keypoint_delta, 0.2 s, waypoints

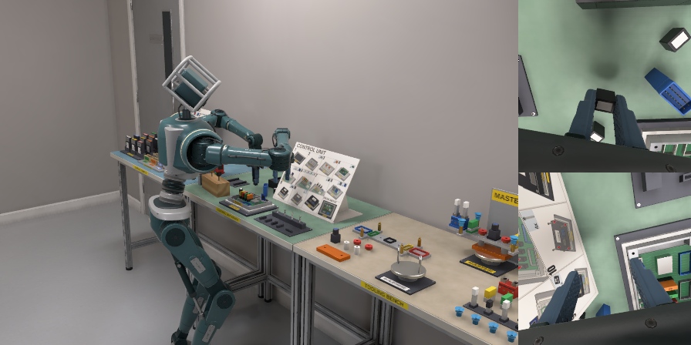R 102 740 2418, -1 100 0, -80 0 -59, 60. L -19 820 2657, 1 100 0, 36 0 -93, 22. Base. Camera 880, 0 28 96, 100 0 0

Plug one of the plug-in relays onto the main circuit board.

R554484479502499500502501500 L505489437484500506516500494 B500500500
